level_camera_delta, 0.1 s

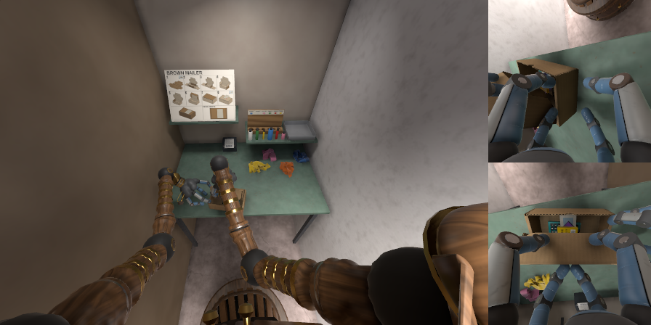R -101 812 538, 3 98 21, -60 -15 79, 61, tips 0 -65 179, 64 -1 179, 0 16 172, -13 1 172. L -237 915 537, 68 73 -7, -60 50 -63, 79, tips 0 50 179, 51 0 179, 0 -49 179, -50 0 179. Base. Head -8 47. Camera 973, 0 74 67, 100 0 0

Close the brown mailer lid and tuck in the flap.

R500502501500500500501t500500500i499501500m500500500r500499500 L499508499501499503485t500500500i493508499m494507497r500500500 B500500500
